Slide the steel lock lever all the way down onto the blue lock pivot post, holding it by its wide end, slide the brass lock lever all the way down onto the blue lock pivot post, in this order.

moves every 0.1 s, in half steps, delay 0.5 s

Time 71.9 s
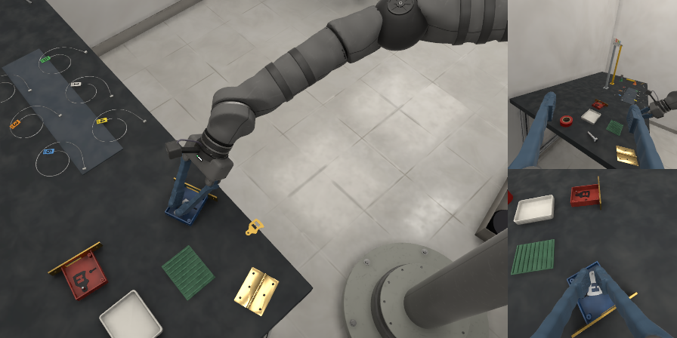C560 R458694335451576458434500575009e563616392 L514629240407507536536501593124e626586164

R614490478
R624504477496500501500e520442559
R626514476494498500500
R622520474494498500500
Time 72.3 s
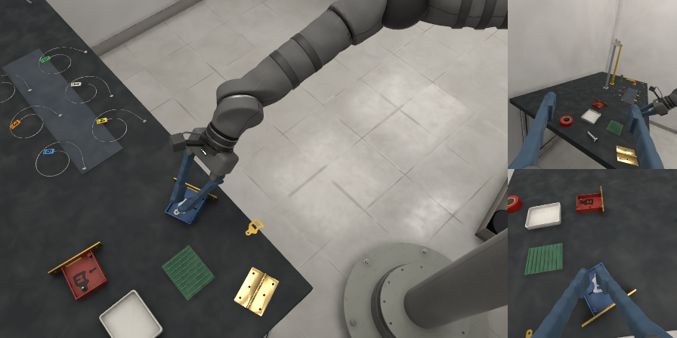C560 R463686334450575457435499576032e563606401 L514629240407507536536501593124e626586164

R606524476496500501500
R588528480496500501500
R562530486497500503500
R542532491e516540516
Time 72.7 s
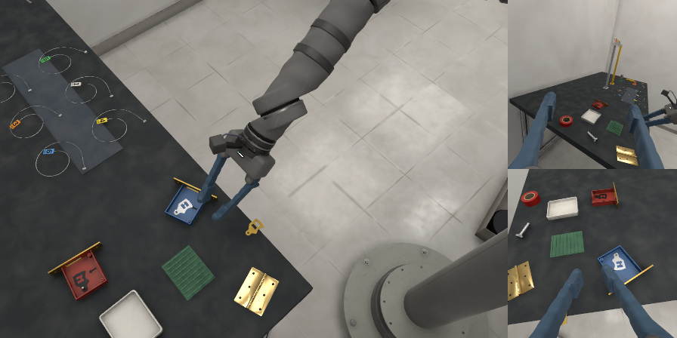C560 R482685331448574457435499576034e566596411 L514629240407507536536501593124e626586164

R523524494e507524507
R510514499e503510503
hold
hold
